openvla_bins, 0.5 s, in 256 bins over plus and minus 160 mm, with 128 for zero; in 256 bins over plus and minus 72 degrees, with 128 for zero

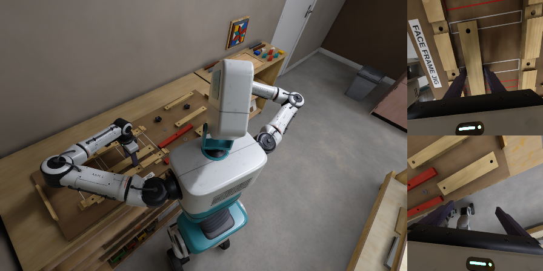R 131 -93 1188, -10 64 76, 97 -10 22, 128. L -380 127 1088, -11 64 76, -70 -59 40, 57. Base. Camera 984, 11 -64 -76

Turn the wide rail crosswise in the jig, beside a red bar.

128 128 128 128 128 128 255 128 129 129 128 128 128 33 128 128 128
